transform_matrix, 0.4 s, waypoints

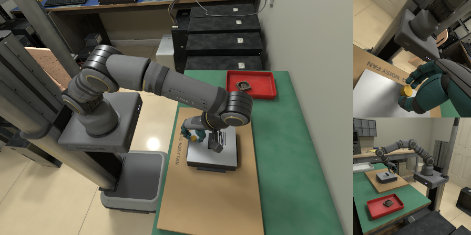R 448 -100 78, 0 0 -100, -90 43 0, 25, tips 13 22 104, 20 59 105, 5 60 105. Base. Camera 474 -395 574, -15 60 -79, 99 10 -11
matrix: -0.432 -0.902 0.001 0.448 -0.902 0.432 0.002 -0.100 -0.002 0.001 -1.000 0.078; gripper: 0.025; thumb: 0.013 0.022 0.104; index: 0.020 0.059 0.105; middle: 0.005 0.060 0.105
base: 0.000 0.000 0.000

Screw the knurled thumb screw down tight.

matrix: -0.433 -0.901 0.000 0.448 -0.901 0.433 0.002 -0.100 -0.002 0.000 -1.000 0.078; gripper: 0.023; thumb: 0.013 0.021 0.104; index: 0.020 0.057 0.105; middle: 0.005 0.058 0.105
